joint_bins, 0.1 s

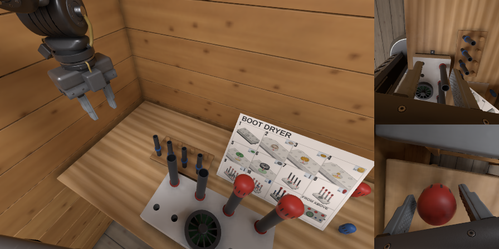R joints 78 62 -120 45 -53 13 -10, 441 -754 40, 1 -18 -98, -100 -4 0, 68. L joints 144 38 -118 126 -73 37 54, 409 268 424, 0 0 -100, 87 -49 0, 44. Torso joints 820. Base. Camera 129 11 697, 68 10 -73, 14 -99 0

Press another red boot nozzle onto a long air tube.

128 129 128 130 128 127 129 66 128 128 128 128 128 128 128 102 128 128 128 128
